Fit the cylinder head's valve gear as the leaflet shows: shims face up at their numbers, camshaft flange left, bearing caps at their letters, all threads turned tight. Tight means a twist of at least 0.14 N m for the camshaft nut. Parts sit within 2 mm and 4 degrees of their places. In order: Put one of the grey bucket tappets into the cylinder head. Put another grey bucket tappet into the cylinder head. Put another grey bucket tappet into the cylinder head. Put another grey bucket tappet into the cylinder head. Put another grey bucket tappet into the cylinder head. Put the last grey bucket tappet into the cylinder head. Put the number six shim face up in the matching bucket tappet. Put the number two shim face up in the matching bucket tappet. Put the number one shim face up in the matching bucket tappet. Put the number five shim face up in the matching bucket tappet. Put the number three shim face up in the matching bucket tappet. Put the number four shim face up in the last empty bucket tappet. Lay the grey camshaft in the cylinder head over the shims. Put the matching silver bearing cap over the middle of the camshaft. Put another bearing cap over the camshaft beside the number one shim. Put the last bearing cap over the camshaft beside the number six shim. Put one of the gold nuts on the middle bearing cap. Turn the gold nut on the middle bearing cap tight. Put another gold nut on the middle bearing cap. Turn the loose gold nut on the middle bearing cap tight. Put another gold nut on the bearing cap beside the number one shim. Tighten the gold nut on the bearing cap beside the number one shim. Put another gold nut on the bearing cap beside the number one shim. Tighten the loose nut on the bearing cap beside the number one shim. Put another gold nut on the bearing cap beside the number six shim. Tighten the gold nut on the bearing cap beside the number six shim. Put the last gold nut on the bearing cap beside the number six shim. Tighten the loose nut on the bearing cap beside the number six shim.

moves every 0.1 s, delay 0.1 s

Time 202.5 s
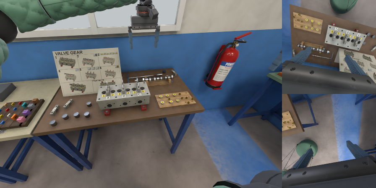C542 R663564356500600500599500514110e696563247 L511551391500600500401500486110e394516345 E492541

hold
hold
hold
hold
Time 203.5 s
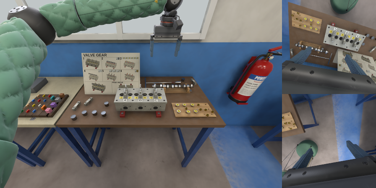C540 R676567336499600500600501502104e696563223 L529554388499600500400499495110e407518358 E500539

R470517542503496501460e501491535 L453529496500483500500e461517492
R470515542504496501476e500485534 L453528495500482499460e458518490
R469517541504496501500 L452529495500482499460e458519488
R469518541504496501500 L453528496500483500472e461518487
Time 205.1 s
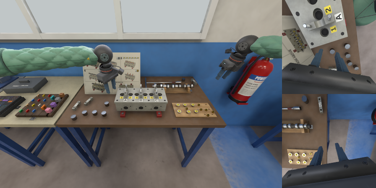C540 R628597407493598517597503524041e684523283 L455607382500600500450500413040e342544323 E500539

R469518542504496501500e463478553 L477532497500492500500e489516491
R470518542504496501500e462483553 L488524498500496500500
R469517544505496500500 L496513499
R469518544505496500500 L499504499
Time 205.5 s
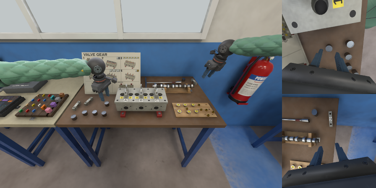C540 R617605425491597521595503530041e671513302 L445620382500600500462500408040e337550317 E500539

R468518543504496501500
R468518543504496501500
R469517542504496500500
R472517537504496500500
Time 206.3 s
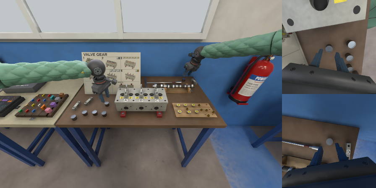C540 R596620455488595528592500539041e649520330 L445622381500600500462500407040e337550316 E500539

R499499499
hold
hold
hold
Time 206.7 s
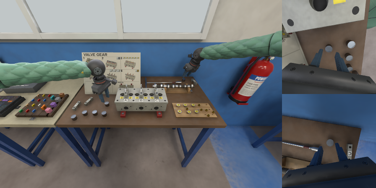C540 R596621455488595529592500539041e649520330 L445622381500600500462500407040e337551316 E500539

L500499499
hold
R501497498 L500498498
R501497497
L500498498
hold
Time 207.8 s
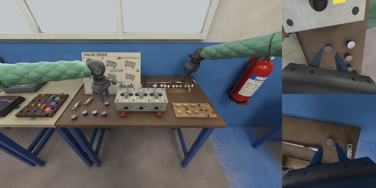C540 R596621455488595529592500539041e649520330 L445622381500600500463500407040e337551316 E500539

L500513500501487500500
L500515500501487500500
L500516499500492500500
L500514499
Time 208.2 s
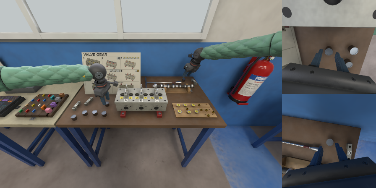C540 R596621455488595529592500539041e649520330 L445628381500600500480500402040e337553317 E500539

L500508499
L500502499
hold
L500499499500500500460
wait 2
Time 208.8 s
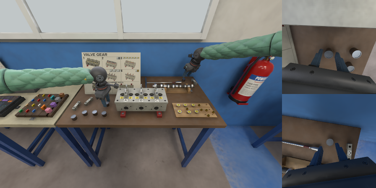C540 R596621455488595529592500539041e649520330 L445632381500600500481500402040e337555317 E500539

hold
hold
hold
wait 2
L500489499
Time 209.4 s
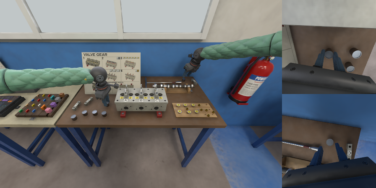C540 R596621455488595529592500539041e649520330 L445632381500600500481500402027e337555317 E500539

L503478499500499500500
L512465498500497500500e509486510
L521457498500496500500e515482516
R500498499 L528452498500495500500e518480519
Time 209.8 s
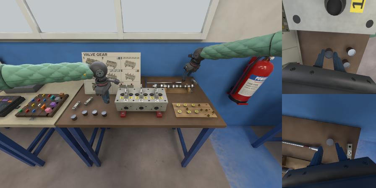C540 R596621455488595529592500539041e650520330 L448622381500600500484500401027e338552318 E500539

Re492504508 L530454498500494500500
L535459498500493500500
L538464498500493500500
L538474498500493500500
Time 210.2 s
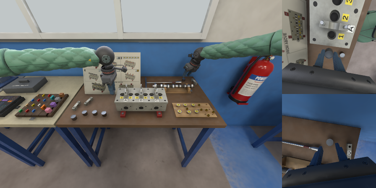C540 R596621455488595529592500539041e649519330 L462604381500600500493500400027e345543325 E500539

L532486498500494500500
L521500499500496500500
L509510499
L501510499
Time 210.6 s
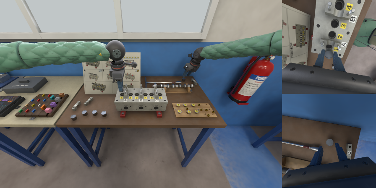C540 R596621455487595529592500539041e648519330 L473600380500600500500500400027e355539334 E500539

L499504498
hold
hold
hold
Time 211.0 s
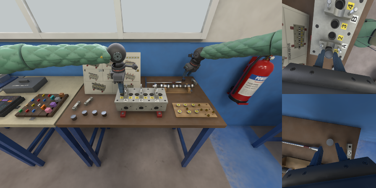C540 R596621455488595529592500539041e649519330 L473603380500600500500500400027e356541334 E500539

hold
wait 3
L498499499
hold
L498498499
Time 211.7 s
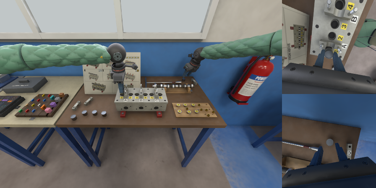C540 R596621455488595529592500539041e649519330 L473603380500600500500500400027e355541334 E500539

L499498499
hold
hold
L499504499500499500500e503502503
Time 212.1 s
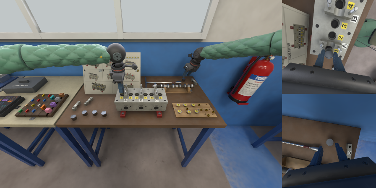C540 R596621455488595529592500539041e649519330 L473603380500600500500500400027e355541334 E500539

L500510499
L500511499
L499510499
L499508500
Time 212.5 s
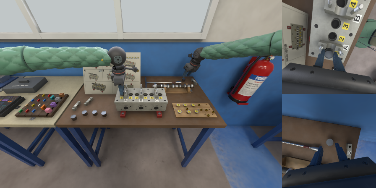C540 R596621455488595529592500539041e649519330 L473607380500600500500500400027e356542335 E500539

L499508499
L499504499
L499501499
hold
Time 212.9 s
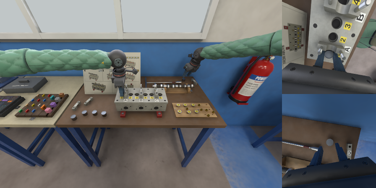C540 R596621455488595529592500539041e649519330 L473610380500600500500500400027e356544335 E500539

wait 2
R499507503e487507514 L499499499500500500510
R499516508e479505519 L499499499500500500509
R498521509500500499500e474505523
R497519507e475503520
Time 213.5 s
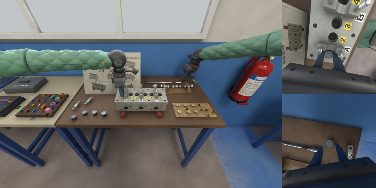C540 R596625457487595529592500539041e645519333 L473610380500600500500500400036e355544335 E500539

R498511503e481504516
hold
hold
hold
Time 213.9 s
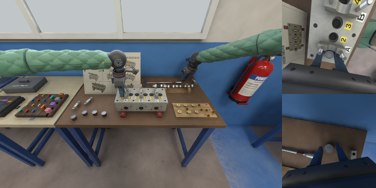C540 R595631458488595529592500539041e640517336 L473610380500600500500500400036e356544335 E500539

R499499499500500500460
hold
L499499499
hold
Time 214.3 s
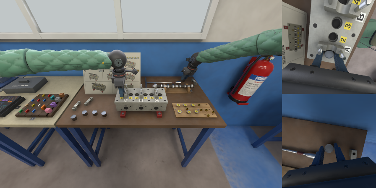C540 R595631458488595529592500539027e640518336 L473610380500600500500500400036e356544335 E500539

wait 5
R499497499
hold
hold
R499498499
R499497499 L499497499
R497489497500499500500 L498489499
R494479493500497499500 L495482497
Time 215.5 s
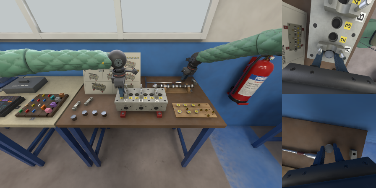C540 R595631459488595529592500539027e640518336 L473610380500600500500500400036e356544335 E500539

R485472482500492499500 L485484492
R476471470499488499500 L472492488501500500504
R469472462498485498500 L459501484e469504472
R466475460498483498500 L452507481
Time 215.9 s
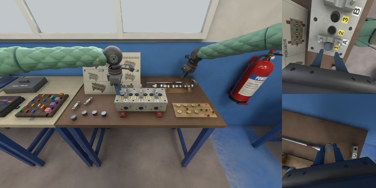C540 R589621452486595527588499548027e642511331 L467605378500600500500500400040e350542329 E500539

R465477458498482499500 L448510480
R465477458498482499500 L448511480
R465477458498482499500e501490494 L449510480
R465477458498482500500e500491495 L450510479
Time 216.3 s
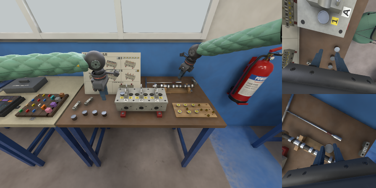C540 R576612436482596522574498568027e646504325 L447608370500600501500501400040e335546313 E500539

R466478458498482500500 L451509479
R466479458498482500500 L450510479
R466479458499482501500 L450509480e474510451
R466479458499482501500 L450510480e478506451
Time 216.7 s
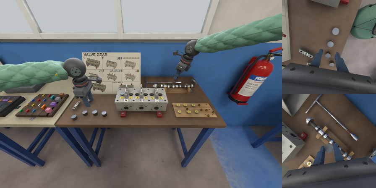C540 R562603419479597515554499584027e648499321 L427613362500600501500501400040e321550292 E500539

R466478458500482501500 L453509481
R466479458500482502500 L458509483
R466477458500482502500 L471511488
R467481458499482502500 L486514493
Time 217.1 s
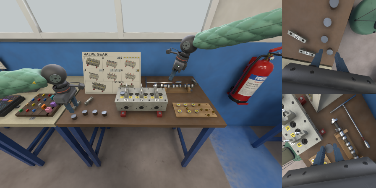C540 R548594402474596509531499595027e650496317 L407617355500600501500501400040e313553270 E500539

R468485460500482502500 L496509498
R471494463500484503500 L500503500500500500500
R478512471500488503500
R487528482500493502500
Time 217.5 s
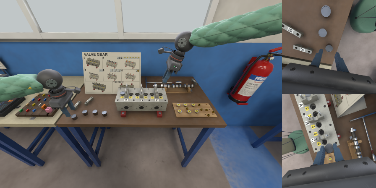C540 R534588386471596502506500600027e650494317 L403622354500600500500500400040e312555267 E500539

R495532492500497501500
R499525497
R501514498
hold
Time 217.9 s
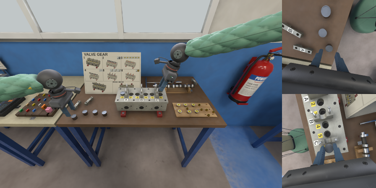C540 R531600381469595500500500600027e648498321 L403622353500600500500500400040e312555267 E500539

hold
R501498499
hold
hold
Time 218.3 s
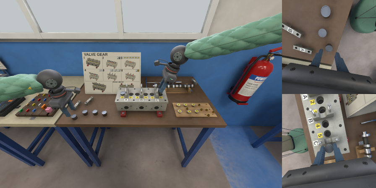C540 R531602381469595500500500600027e648499322 L403621353500600500500500400040e312555267 E500539

hold
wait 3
R502499499 L502498499
L503498499
hold
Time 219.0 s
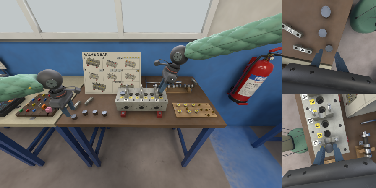C540 R531602381469595500500500600027e648499322 L404621353500600500500500400040e312555267 E500539

R501499499
R501499499
hold
R502502500
R502507500
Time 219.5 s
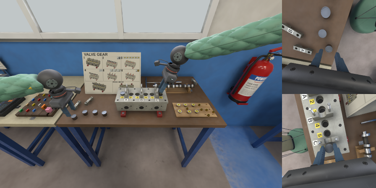C540 R531602381469595500500500600027e648499321 L404621353500600500500500400040e312555267 E500539

R502510500
R502511499
R502510499
R501509498
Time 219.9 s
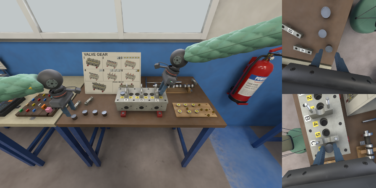C540 R531606381469595500500500600027e648500323 L404621353500600500500500400040e312555267 E500539

R501506499
R501502499
hold
hold
R501500499500500500510 L511497503
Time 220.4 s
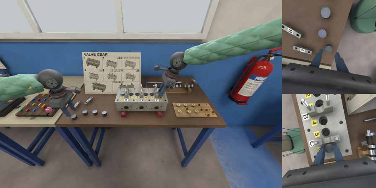C540 R531609381469595500500500600027e647501324 L404621353500600500500500400040e312555267 E500539

R501498499500500500509 L523495507
R502490499 L539493511
R505481499 L548492514e520492554
R515476499500500498500 L551492514e524490557
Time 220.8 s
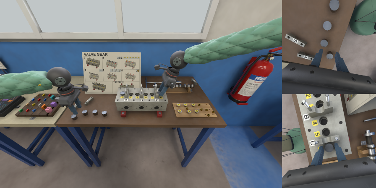C540 R532606381469595500500500600036e648501323 L415620357500600500500500400040e315554276 E500539

R527479497500499496496 L546493513
R541487496500499495500 L533500508
R551495496500499494500e523507478 L517507504
R555498497500499492500e523508478 L507507501
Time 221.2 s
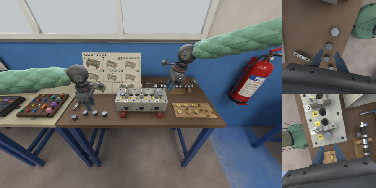C540 R544601380474597500499500600032e653499315 L431620362500600500500500400040e323552296 E500539

R556498497500499492500
R556498497500500492500 L500500499
R556500497500500492500
R557499497501499492500 L500499499
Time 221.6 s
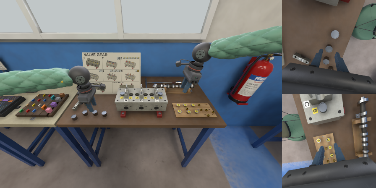C540 R567600380484599500498500600032e664501304 L431622362500600500500500400040e324552297 E500539

R556499498500499492500
R555499498500499492500
R551499498500499492500e514510483
R541499497500500494500
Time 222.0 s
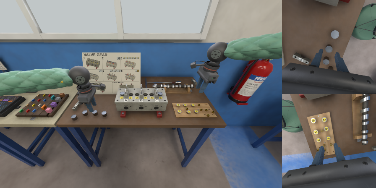C540 R590601379495600500497500600032e673504292 L431622362500600500500500400040e323553297 E500539

R528498498500500495500
R515498499
R505498499
hold
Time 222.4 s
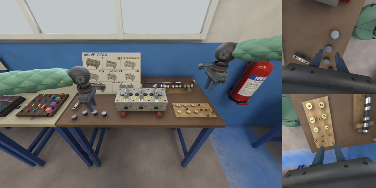C540 R600600379500600500496500600032e677507286 L431622363500600500500500400040e323553298 E500539

hold
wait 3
R499498499 L499499499
hold
R499499499
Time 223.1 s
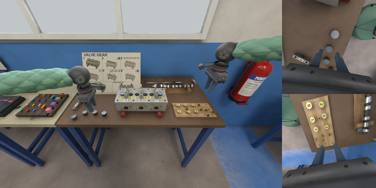C540 R600600379500600500496500600032e677507286 L431622362500600500500500400040e323553297 E500539

hold
hold
L500509499
L500519499
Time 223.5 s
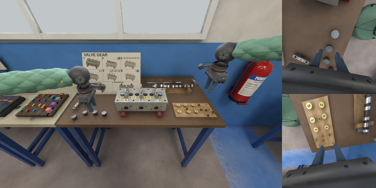C540 R600600379500600500496500600032e677507286 L431622362500600500500500400040e323553297 E500539

L499523499
L499520500e503505506
L499513499500500500500
L500504499
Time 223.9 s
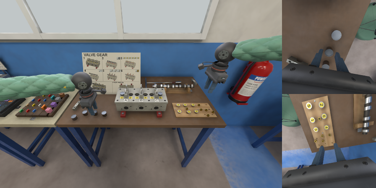C540 R600601379500600500496500600032e677507286 L431631363500600500500500400040e324556298 E500539

hold
hold
L500498499500500500460
hold
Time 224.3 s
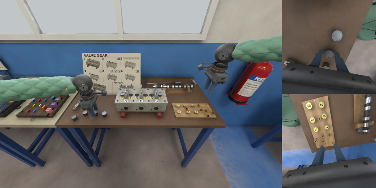C540 R600601379500600500496500600032e677507286 L431633363500600500500500400040e324556298 E500539

hold
hold
L500499499
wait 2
L503489500
L507479502
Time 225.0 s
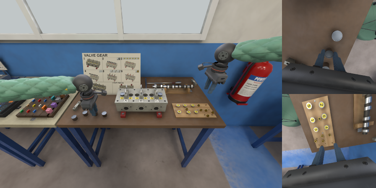C540 R600601379500600500496500600032e677507286 L431632363500600500500500400027e324556299 E500539

L520469506
L532465510
L539463512e527483539
L541462513e531480540
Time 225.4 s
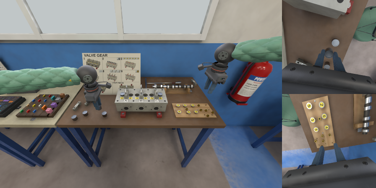C540 R600601379500600500496500600032e677507286 L441620366500600500500500400027e328553305 E500539

L540462512
L540461511
L540462512
L540463513
